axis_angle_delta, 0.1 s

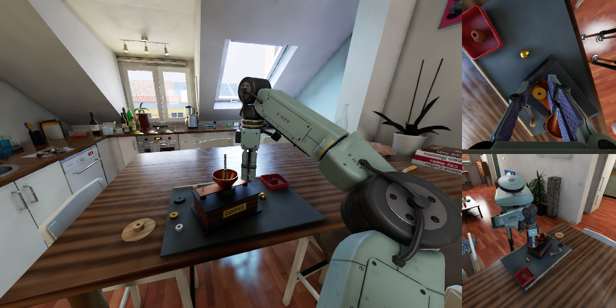R 708 65 132, 2 2 -100, -100 -1 -2, 32. Base. Head 13 19. Camera 247 20 352, 92 21 -32, 22 -97 0

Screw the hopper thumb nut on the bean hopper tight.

position: 0.5 0.0 0.0; rotation: -0.01 -0.02 1.00 29.0
base: 0.0 0.0 0.0
